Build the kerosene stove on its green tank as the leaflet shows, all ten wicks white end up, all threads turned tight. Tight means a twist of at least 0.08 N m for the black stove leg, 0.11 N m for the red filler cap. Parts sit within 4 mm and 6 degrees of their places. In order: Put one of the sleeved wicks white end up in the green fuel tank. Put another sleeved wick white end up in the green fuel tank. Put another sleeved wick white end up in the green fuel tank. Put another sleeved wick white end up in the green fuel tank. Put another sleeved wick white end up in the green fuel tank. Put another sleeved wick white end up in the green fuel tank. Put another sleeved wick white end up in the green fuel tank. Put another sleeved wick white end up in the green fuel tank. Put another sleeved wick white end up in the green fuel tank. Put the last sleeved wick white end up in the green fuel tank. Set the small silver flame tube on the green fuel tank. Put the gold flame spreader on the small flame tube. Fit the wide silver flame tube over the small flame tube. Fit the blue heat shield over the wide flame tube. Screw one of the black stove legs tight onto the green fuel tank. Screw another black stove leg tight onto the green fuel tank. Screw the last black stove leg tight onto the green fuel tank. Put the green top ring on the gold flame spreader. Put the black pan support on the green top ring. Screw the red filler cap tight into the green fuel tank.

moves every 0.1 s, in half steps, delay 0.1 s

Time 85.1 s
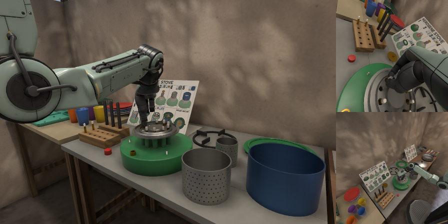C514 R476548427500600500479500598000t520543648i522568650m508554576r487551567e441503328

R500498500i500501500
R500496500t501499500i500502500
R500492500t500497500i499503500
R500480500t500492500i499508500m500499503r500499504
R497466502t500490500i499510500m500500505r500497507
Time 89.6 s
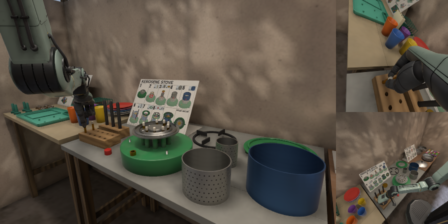C514 R398560472500600500478500598000t520542649i522568651m508552590r487549579e431497361

R509434495t501510497i502491497
R537436484i501492497m500500496r500500496
R567448471i501491497m500500496r500500497
R586462464m500500496r500500497
R594474459m500500496r500501497
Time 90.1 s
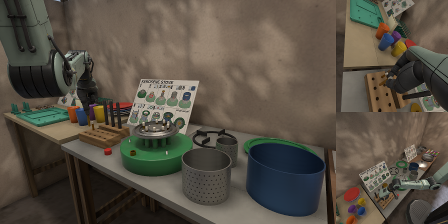C514 R407545468500600501478499598000t519543648i522567650m508552583r487549574e434498356

R596480458
R596482458m500500496r500501497
R596482458
R596482458m500501497r500501497
R597482459
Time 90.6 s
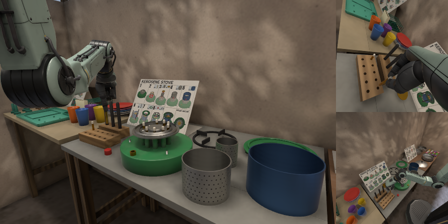C514 R433539456499600501478499598000t519543648i522567650m508552578r487550569e440501345

R597482459
R596482458m500501499r500501499
R596480458
R596480458
R596482458
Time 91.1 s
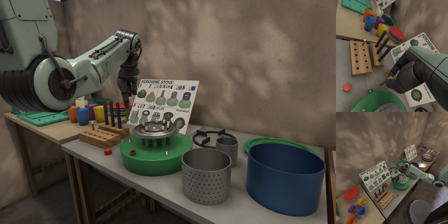C514 R457534446499600501478499598000t519543648i522567650m508554576r486551567e444502339

R594484459
R587486463
R560502475
R532518487
R513516494
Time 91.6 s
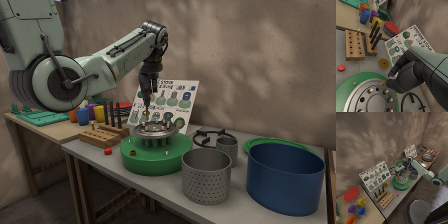C514 R480531436499600501478499598000t519543648i522567650m508554576r486552567e448502339

R503506498
hold
hold
R501504497
R500508496
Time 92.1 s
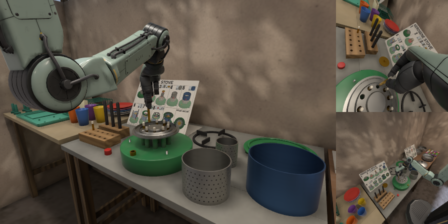C514 R481533435500600500478500598000t519543648i522567650m508554576r486552567e448502338

R501514497
R501522497
R501526497
R499528498
R499538498
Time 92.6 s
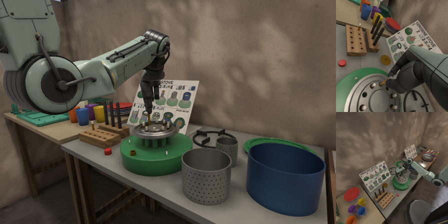C514 R481537434500600500478500598000t519543648i522567650m508554576r486552567e447502337

R500550496t503509497i501492497
R501544497
R502532499
R501518497
hold
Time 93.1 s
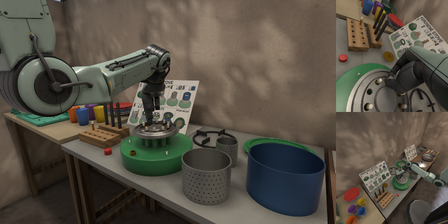C514 R481548434500600500478500598000t520543648i522567650m508554576r486552567e445502335

hold
R500500500t501504499i501496499
Rt500499500i500499500
Ri500501500
R500498500
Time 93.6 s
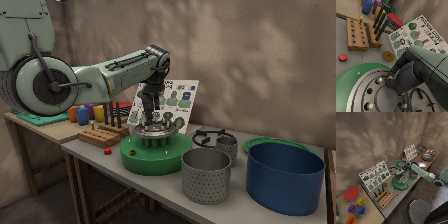C514 R481549434500600500478500598000t520542648i522568650m508554576r486552567e445502334

R500496500t501500500i500501500
R500492500t501499500i500501500
R500482500t500495500i499506500m500500501r500500501
R498468501t499491500i498511500m500501504r500498506
R486446508500506500500t499489500i498512500m500499508r500497508
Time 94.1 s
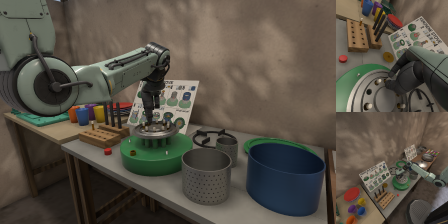C514 R481546434500600500478500598005t520539648i522572650m508554577r487551568e445502335

R471432518500514500500t500493500m500499505r500497508
R447454532500518500500m500499507r500499506
R427488545500520500500m500498505r500500504
R418510550500520500500
R416518551500520500500m499500503
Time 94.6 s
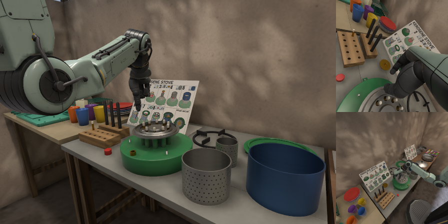C514 R470535440500600500491500600018t520530648i520582650m508552586r487548578e444502336

R416522551500520500500r500500501
R416522551501520502500
R416522551503522501500
R416524551502522499500
R416524551502520499500
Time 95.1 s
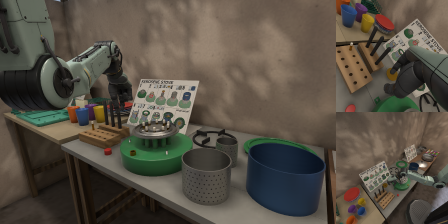C514 R447541455500600499512501599018t520530648i520583650m508552589r487548580e441502341

R416522551503520501500
R418522550501520502500
R416522551501520502500
R415522550500520500500
R417522549502520499500
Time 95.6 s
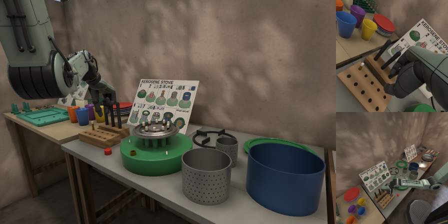C514 R422548470500600499533501594018t520530648i520583650m508552589r487548580e434499355

R420522549503518501500
R428522544501516502500
R454526528500512500500
R479526511
R494516501
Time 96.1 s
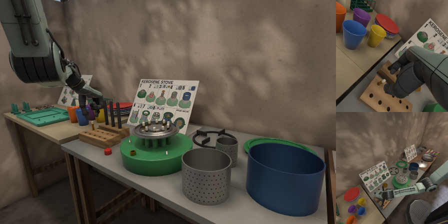C514 R405555481501600499547500588018t520530648i520583650m508552589r487548580e423491371

R500504500
hold
hold
R499520498501502502500i500499500
R499536498t499504500i500496500
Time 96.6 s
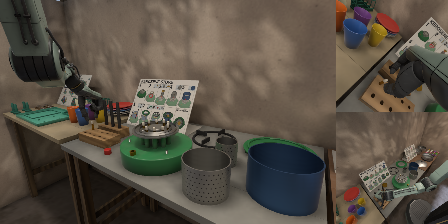C514 R404557481501600500547500589018t520530648i520583650m508552589r487548580e423491372

R499532498501500502500
R500518500t500503500i501495500
R502510499t500503500i500495500
Rt500503500i500495500
Ri500495500
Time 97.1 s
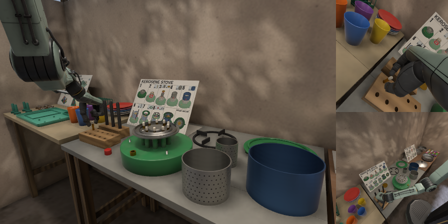C514 R404563481500600500547500588011t519534648i521577650m507552589r487548580e423490372

Rt500503500i501495500
Rt500503500i501495500
R500500500t500503500i500495500
Rt500503500i500495500
Rt500503500i500495500
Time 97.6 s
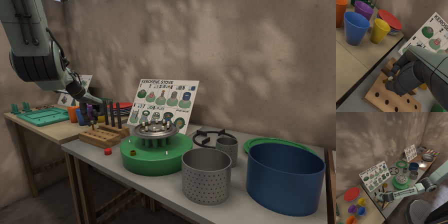C514 R404563481500600500547500588003t519539648i521569650m507552589r487548580e423490372

Rt500504500i501495500
R500498500t500499500i500497500
R500484500t500503499i501495498m500500499r500500499
R500468500t501508498i502492497m501500496r500500496
R502450499t501511497i501491496
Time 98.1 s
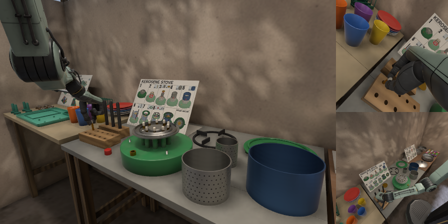C514 R404560481500600500547500588000t519539649i522565650m507552589r487548579e423491372

R506436494500502500500i501492497m500500496r500500496
R526434477500508500500t501510497i501490497m500500496r500500497
R550444460499512498500m500500496r500500497
R567460445497516499500m500500496r500501497
R574472438498520501500m500500496r500501497
